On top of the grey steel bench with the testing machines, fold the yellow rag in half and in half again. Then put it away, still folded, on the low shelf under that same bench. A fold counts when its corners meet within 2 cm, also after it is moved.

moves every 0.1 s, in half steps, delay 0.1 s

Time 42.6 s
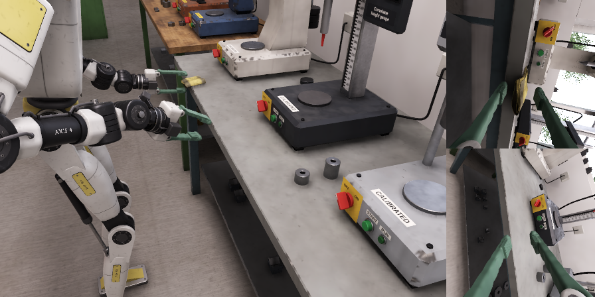C533 R486637488563548561551415515041e403579374 L462661630595513528512401503048e328602601

hold
L502500499
hold
L501500502500500500483
hold
hold
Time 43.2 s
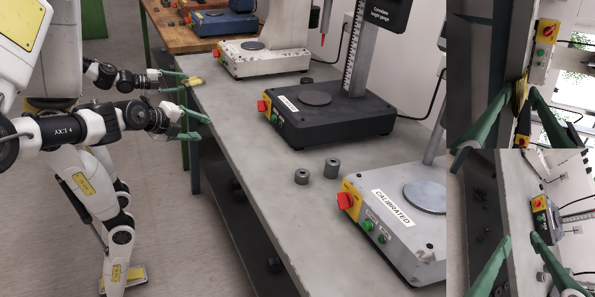C533 R486637488563548561551415515041e403579374 L463661630595513528512401503024e328603601

hold
L502500499500500500479
hold
hold
hold
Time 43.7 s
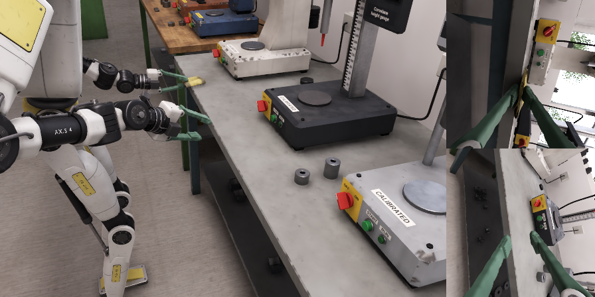C533 R486637488563548561551415515041e403579374 L463661630595513528512401503005e328603601

hold
hold
L500500500
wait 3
L498492501501500502500
L496484499499500504500
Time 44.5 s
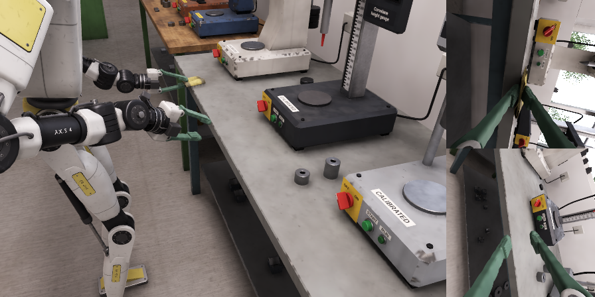C533 R486637488563548561551415515041e403579374 L463660630595513528513401503004e328602601

L488472495498500507500
L475460486497502511500e454470522
L455456473496508516500e437456528
L436462460494510516500e428446525
L426480446495512518500
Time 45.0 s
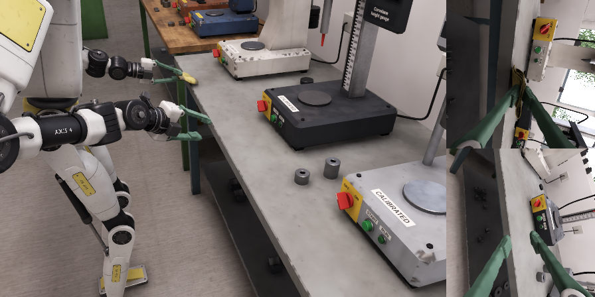C533 R486637488563549561551415515041e403579374 L453651625594526523526404506004e314593606

L431496443497512518500
L458502462499508511500
L486502487
hold
hold
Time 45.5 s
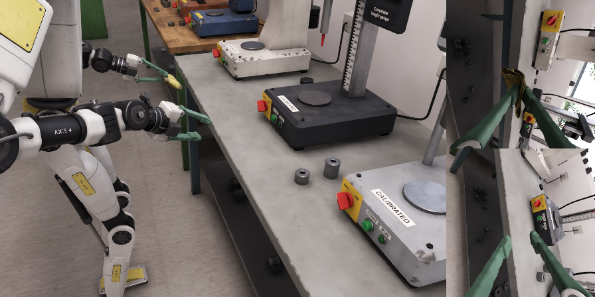C533 R486637488563548561551415515041e403579374 L444650616592534517534406506004e306585608

hold
hold
hold
hold
hold
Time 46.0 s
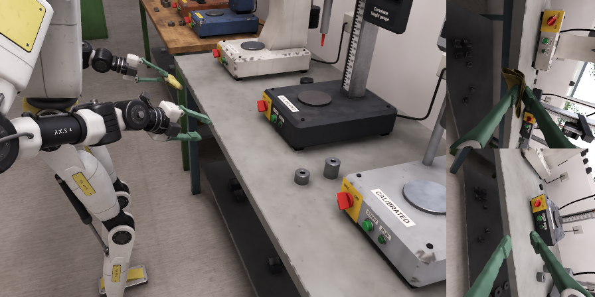C533 R486637488563548561551415515041e403579374 L444650617592534517534406506004e306586608

hold
hold
hold
R500502500 L500502500
R498508501 L498508501498500501500
R498516499e493510504 L496516499499500502500e500504492
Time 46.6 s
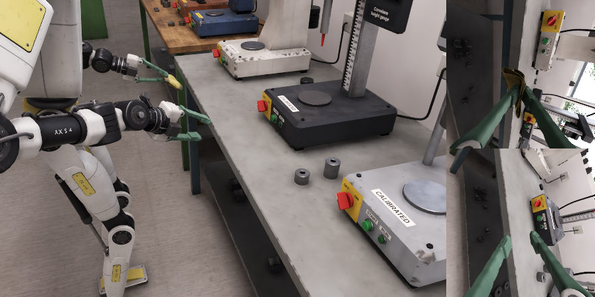C533 R486638488563548561551415515041e402579375 L444651617592535517534406506004e306586608

R496524499499500502500e493514504 L496522499e501508487
R496528499e497520503 L495528497e503514489
R500528500e499522502 L500530500500500500500e505518490
R499540498e499528504 L500540500e505524490
R502540499e499532504 L502540499e508528491
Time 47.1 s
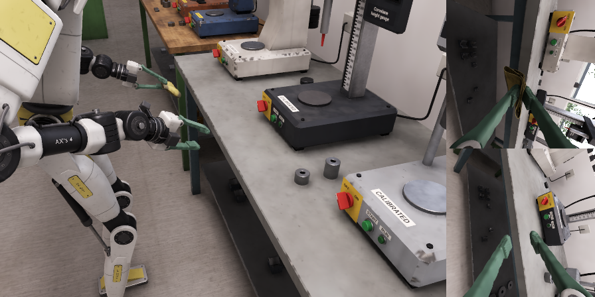C533 R485646488562550561552416516041e401585376 L442660616592536517536407507004e307590605

R498550501e498538507 L498550499e508532491
R500546500e498538507 L500546500e508534491
R500542500e497538505 L501542502e506534492
R501540502e499538502 L502540501e505536494
R502538501e499538502 L502540499e505536496
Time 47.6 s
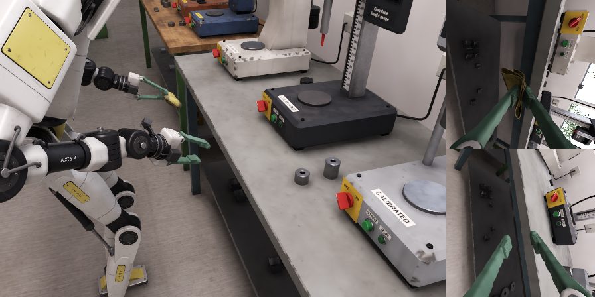C533 R484659488562550561552416516041e401595377 L442672616592536517536407507004e309599602

R502538499e499536502 L502538499e503534495
R500540500e499536502 L500538500e503534495
R500538500e499536502 L500536500e503534497
R500534500e498536501 L500534500e501534498
R502540501e499540502 L502540501e503538497
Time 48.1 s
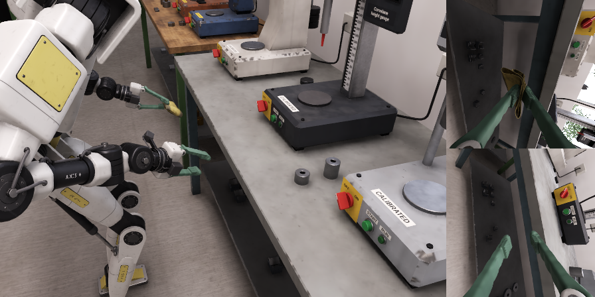C533 R484670488562550561552416516041e401605378 L442683616592536517536407507004e309609601

R502542501e499540502 L502542501e505540496
R502538499e499536502 L502538499e503536497
R500536500e498534501 L500536500e503534495
R498538501e499536502 L500538500e503534495
R500538500e497536503 L500538500e503536497
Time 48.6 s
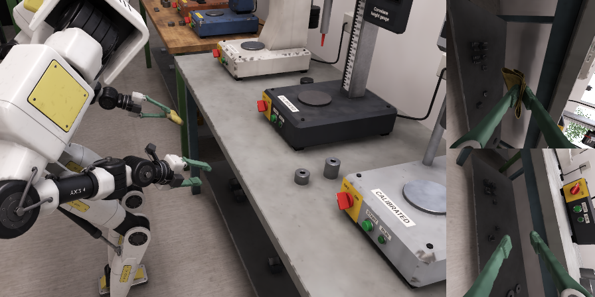C533 R485680488562550561552416516041e400615378 L443693616592536517536407506004e310619600

R502542499e497538503 L500542500499500498500e505538496
R500542500e499538502 L502542501e505538496
R500540500e499536502 L502540501e503536497
R502538499e499536502 L500538500e503534497
R502538499e499536502 L500538500e503534495
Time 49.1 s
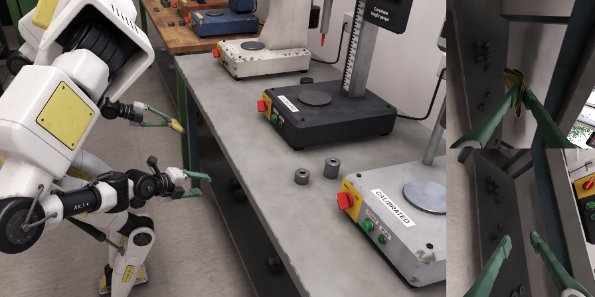C533 R485691488562549561552416516041e400625379 L443704616592535517535406507004e312629599

R500538500e499536502 L500538500e503534497
R500542500e499536504 L500542500e503536497
R500542500e499536504 L500542500e505536496
R500540500e499536502 L500540500e505536496
R500540500e501536502 L500540500e503536497
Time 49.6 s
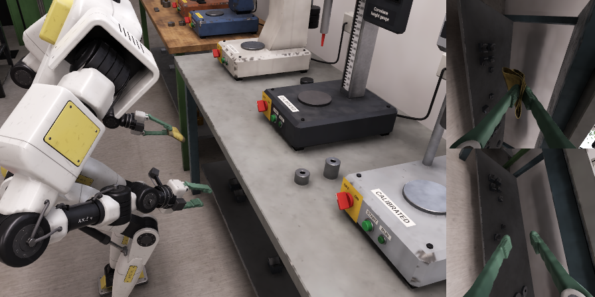C533 R485702488562549561552416516041e400635380 L443715617592535517535406507004e313639598

R500542500e501538504 L500542500e505538496
R502544499e499538504 L502544499e505538496
R502542499e499538504 L502542499e505538496
R501540502e499538504 L501540502e505536496
R501540502e501536504 L501540502e505536496
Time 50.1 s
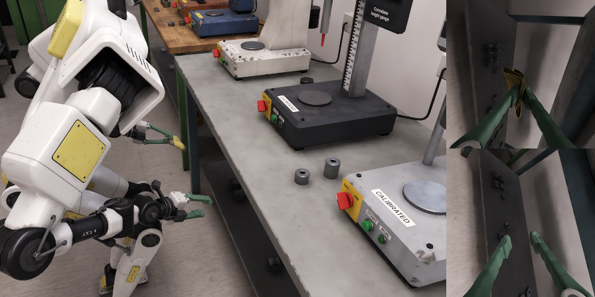C533 R485714488562550561552416516041e399645381 L443727617592535517535406507004e314649597

R500542500e501536504 L500542500e505536496
R499544498502500499500e501536502 L500542500e505536496
R500544500e499538504 L500544500e505538494
R500542500e499538504 L500544500e505538494
R502544499e501538504 L500544500e507538496
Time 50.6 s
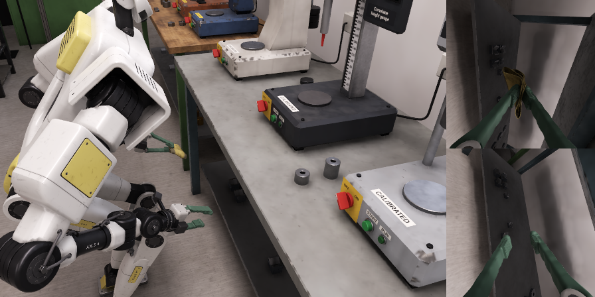C533 R485725488562549561551416515041e399655382 L443739617592535517535406507004e315659596

R500542500e501536504 L502542499e507536496
R501538502e499534504 L502538499e505534494
R500532500e499532502 L500532500e503532495
R500528500499500498500e500530500 L500526500e501528496
R500520500e500522500 L500522500e501522496
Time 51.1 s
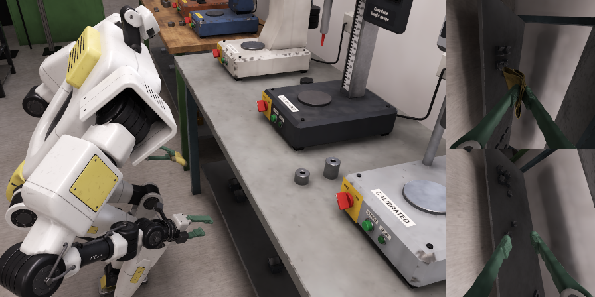C533 R486735488563549561551415515041e399664382 L444748617592535517535406507004e316668595

R500512500 L500514500502500499500e503514495
R500508500 Le504508493
R500504500 L500504500
hold
hold
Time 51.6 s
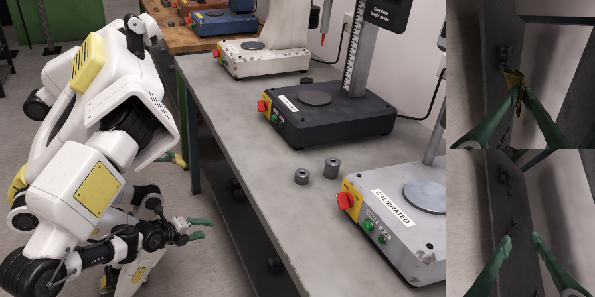C533 R486737488563548561551415515041e399666382 L444750617592535517534406506004e317670593

hold
L541516497498504501500
L583532493499510502500
L602538493499512504500
L599540490499512504500
L599538490499510504500
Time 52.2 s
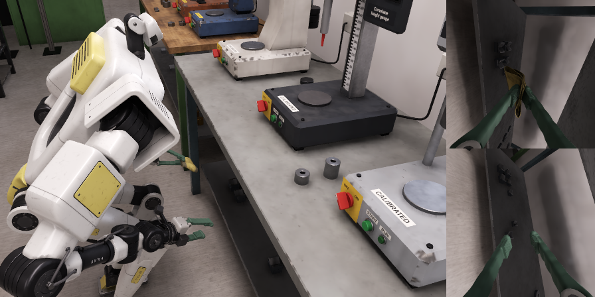C533 R486737488563548561551415515041e399666382 L461756615593536511536407504004e329685599

L599536490500510506500
L600538492500512506500
L599538490499512504500
L596538487499512504500
L593538484499510504500
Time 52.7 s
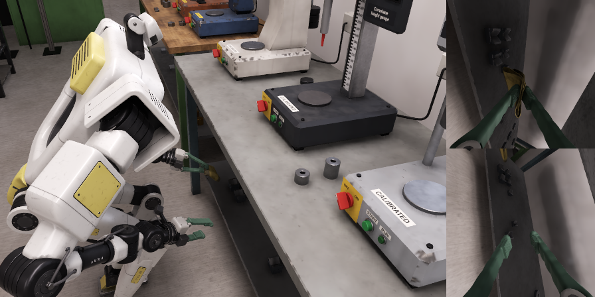C533 R486737488563548561551415515041e399666382 L488767613592539502539408501004e351703605

L587540471499508504500
L585542461499508504500
L582544451502508506500
L581544450502506506500
L581544448500506506500e590524487
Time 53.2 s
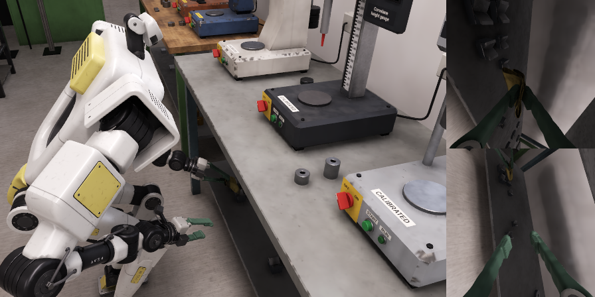C533 R486737488563548561551415515041e399666383 L512778603591542495542409498004e375712603

L581542448500508506500e593518490
L579542450501508504500e596512487
L579542450501506504500e599508482
L577546451500506506500
L572546452500506506500
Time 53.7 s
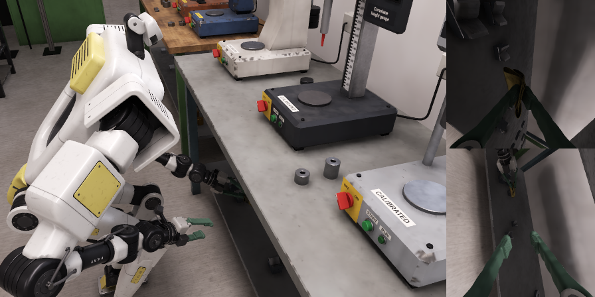C533 R486737488563548561551415515041e399666383 L534790589589544489544410495004e402716598

L547550461502504506500
L520552476502502506500
L490548486500502508500
L470544490501502512500
L457536489503500516500
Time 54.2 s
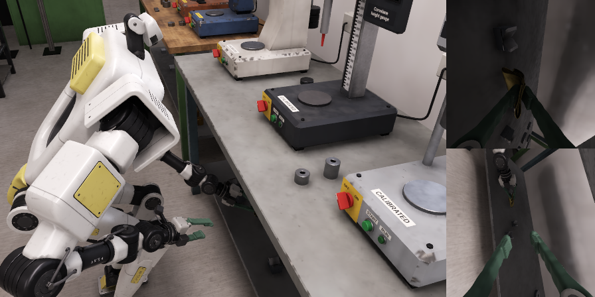C533 R486737488563548561551415515041e399666382 L541803582586550487549413493004e416714595

L454530490504500520500
L452528493505500524500
L456528492503500526500
L458526491503500526500
L465524493503500526500
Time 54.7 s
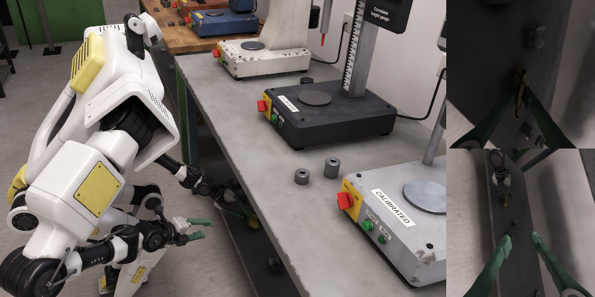C533 R486737488563548561551415515041e399666382 L529811579574566489565425491004e408715593

L472522496504500522500
L480514495503500516500
L489508497e501500504
hold
L501500502501500502500
